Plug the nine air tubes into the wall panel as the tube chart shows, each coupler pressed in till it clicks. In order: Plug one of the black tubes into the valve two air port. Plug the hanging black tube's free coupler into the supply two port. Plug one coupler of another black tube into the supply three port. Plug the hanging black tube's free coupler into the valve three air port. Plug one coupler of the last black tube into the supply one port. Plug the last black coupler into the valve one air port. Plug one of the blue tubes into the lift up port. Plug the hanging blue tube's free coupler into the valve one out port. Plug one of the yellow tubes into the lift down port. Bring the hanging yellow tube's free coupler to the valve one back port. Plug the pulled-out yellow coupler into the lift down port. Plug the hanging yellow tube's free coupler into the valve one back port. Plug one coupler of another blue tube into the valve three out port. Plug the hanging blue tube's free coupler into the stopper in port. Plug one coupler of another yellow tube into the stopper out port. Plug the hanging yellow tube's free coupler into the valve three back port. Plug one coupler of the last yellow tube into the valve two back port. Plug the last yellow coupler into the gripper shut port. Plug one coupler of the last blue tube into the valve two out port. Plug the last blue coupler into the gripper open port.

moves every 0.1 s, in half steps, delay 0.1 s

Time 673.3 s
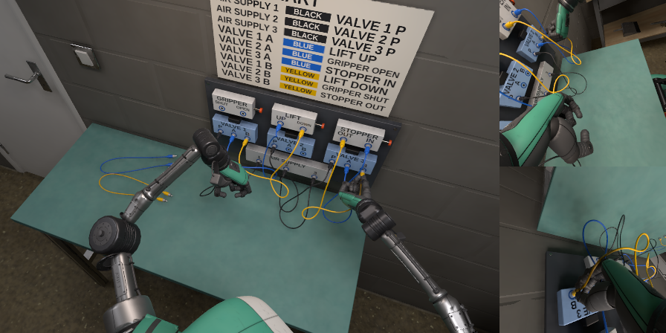C553 R581718399535500594445581520000t515541624i524557626m506549624r490541561l479540555e608698274 L482720385472595485406470486013t517473607i517434608m506456574r490460566l478461560e412703346

R503498507
R502498508
R504498512
R506498516
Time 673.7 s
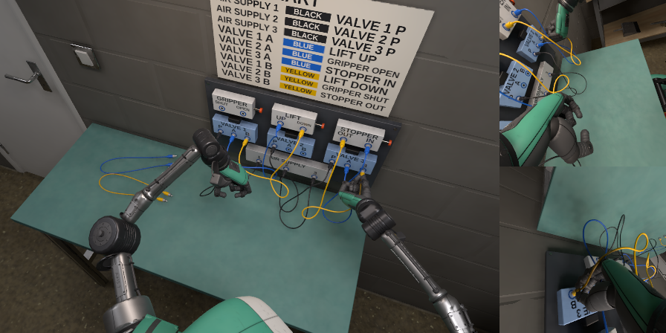C553 R581718399534500594445581520000t515541624i524557626m506549624r490541561l479540555e608698274 L481720385472595485406470486013t517473607i517434608m506456574r490460566l478461560e412703346

R508498517
R510500518
R508500517
hold
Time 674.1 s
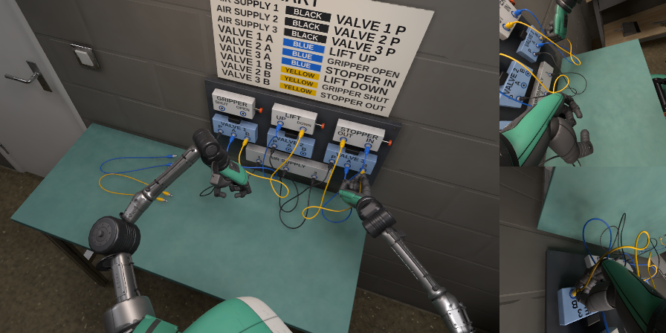C553 R582718400534500594445581520000t514541624i524557626m506549624r490541561l479540555e608698275 L481720385473595485406470486013t517473607i517434608m506456574r490460566l478461560e412702346

hold
hold
hold
hold
